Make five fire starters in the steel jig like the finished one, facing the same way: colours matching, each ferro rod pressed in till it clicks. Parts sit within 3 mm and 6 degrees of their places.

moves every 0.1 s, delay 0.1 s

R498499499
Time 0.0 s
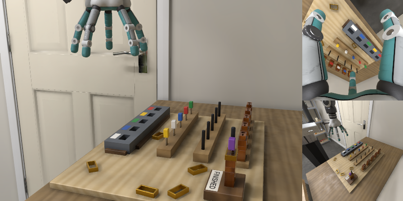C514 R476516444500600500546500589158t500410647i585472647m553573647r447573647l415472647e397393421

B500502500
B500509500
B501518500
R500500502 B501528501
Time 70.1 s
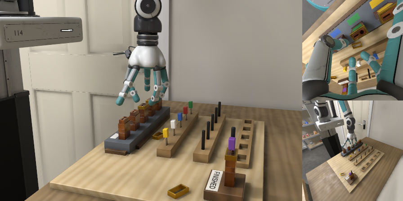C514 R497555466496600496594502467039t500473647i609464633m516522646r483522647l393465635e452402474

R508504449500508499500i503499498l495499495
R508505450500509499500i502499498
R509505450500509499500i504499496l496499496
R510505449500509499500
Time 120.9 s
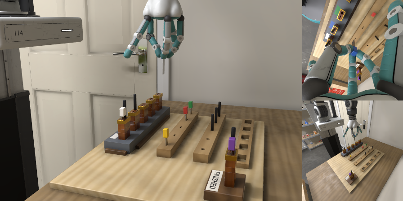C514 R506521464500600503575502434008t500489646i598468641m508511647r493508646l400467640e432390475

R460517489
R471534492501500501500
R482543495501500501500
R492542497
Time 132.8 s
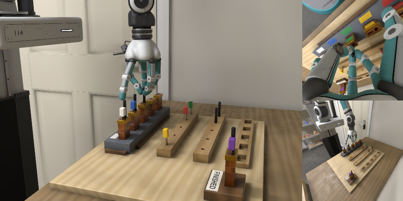C514 R495551479502600498595498468002t500492646i589471645m506508646r494508647l411471645e447398481

hold
Rt500500499m500501499r500501499
R498498499m501501499r499501499
R498490499t500495499i502500499m503504499r497504499l498499499
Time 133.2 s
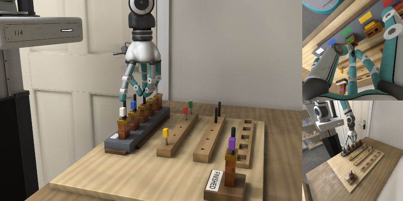C514 R495552479502600498595498468007t500490646i589471645m507510646r493509647l411471645e448398481

R500482500t500490500i512496494m506508500r494507500l488496493
R510481506500502500500t500488500i516495491m507510500r494509500l482494489
R521487512500505500500t500490501i513496492m506508501r494508501l482494488
R532496518500508500500i512496491m503504501l488496491
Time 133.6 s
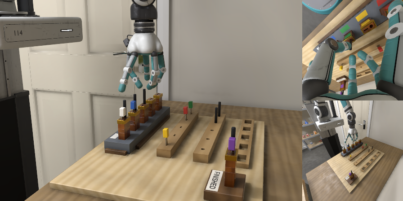C514 R498546481502600497594498466026t500479646i601467639m513518646r488516646l398467638e444396482

R539504522501511500500i510497492l493498494
R542507523502513500500l496499496
R541508523502514500500
R539510522501513500500i502500498
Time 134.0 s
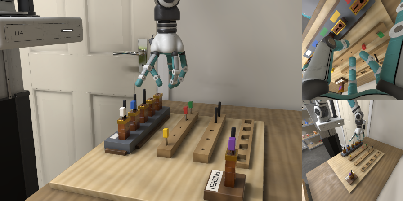C514 R512547489501600498588499453034t500475647i611464631m515520647r485520647l389464631e452402486

R537513521501512500500i501500499
R531518517501510500500
R523520513501508499500
R513519508501505499500
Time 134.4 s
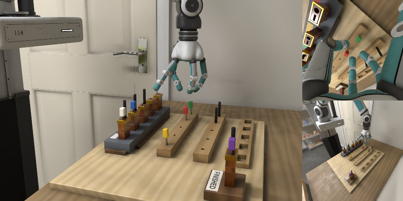C514 R528553498499600499578500438034t500475647i612464629m515520647r485520647l388464629e463413490

R504516503501503499500
R500509500
hold
hold
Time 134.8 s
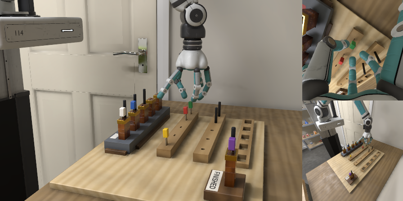C514 R532560501500600500575500434034t500475647i612464629m515520647r485520647l388464629e468419491

hold
R498508500t500504500m498497500r503497500
R498516500500501500500t500506500m497496500r504496500
R498515500m497496500r504495500
R499509500t500506500m497496500r503495500
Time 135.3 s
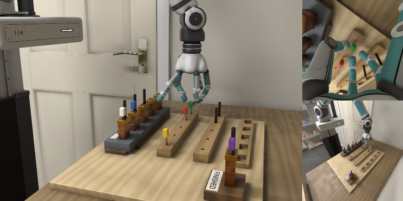C514 R532564501500600500574500433028t500479647i612464629m514518647r487518647l388464629e469421491

Rt500506500m497496500r503495500
R498500499t500506500m497496500r504495500
Rt500506500m497495500r504495500
Rt500506499m496495499r504495499
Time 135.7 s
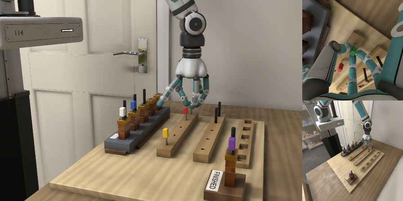C514 R532567501500600500574500433016t500486647i612464629m510514647r491513647l388464629e471423492

R499499500t500506499m496495499r504494499
R499497500t500503498m498498498r502497498
R499489500t500506497i498500502m497496497r503495497l502500502
R499478499t500509494i494502505m495493495r505494495l505501504
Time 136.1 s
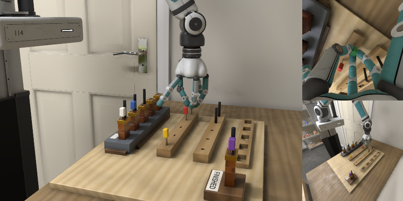C514 R532566501500600500574500433009t500489648i612464629m509512648r493510648l388464629e470423492

R498464499t500510494m494492495r505493495l506502505
R497454499t500508495i494502505m495493496r505494496l506502505
R496449498t500507496i494502505l506502505
R495448497501500500500i494502505l506502505
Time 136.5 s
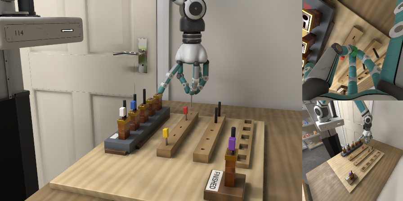C514 R532553501500600500574500433008t500490646i607465634m509512647r494509647l393465634e464414491

R491448494t500509495i494502504m494492495r505494495l506502504
R487449492501499501500i494502504l506502504
R481452488i495502503l506502504
R474458483501500501500i494502503r505494496l507502504
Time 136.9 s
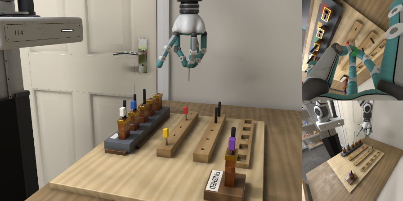C514 R529534499501600501574500433008t500490647i600468639m509511647r494509647l400467639e451402488

R465472477l507502504
R459486473501500500500i495501502
R456495471i495501502l504502502
R456500471501500501500
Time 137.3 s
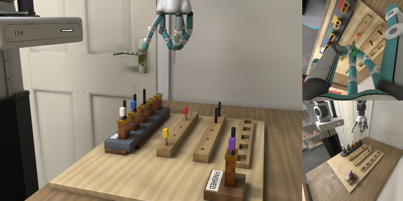C514 R515519489500600503575502434008t500490647i593470643m509511647r494509647l408470644e436392483

R458508473501500501500
R462517476
R473531483501499500500
R484542489
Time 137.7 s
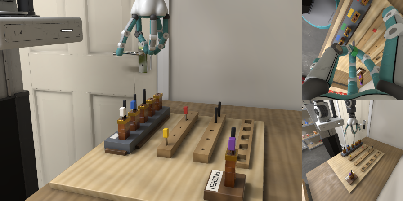C514 R498522478500600505575503434008t500490647i590471645m509511647r494509647l410471645e426387480

R492544494500500501500
R496539498
R498529499
R498519499
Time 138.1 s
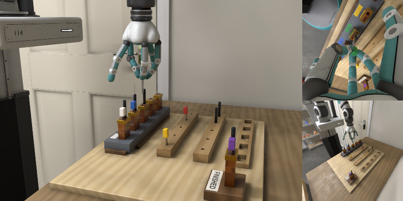C514 R493538475499600506575504434008t500490647i589471645m509511647r494509647l410471645e438393477

R499509499
hold
hold
R498499500t500508495m494492494r506495496l501500500
